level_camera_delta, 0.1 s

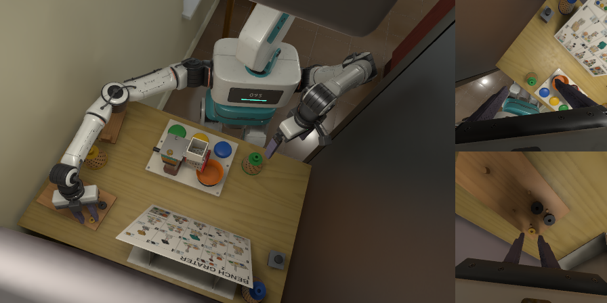R -358 1117 206, 5 95 -30, 98 0 19, 36. L 293 812 397, 0 100 0, -85 0 -52, 128. Base. Camera 1171, 12 91 40, 99 -13 0

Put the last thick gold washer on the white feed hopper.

R500502500 L500500500 B500500500
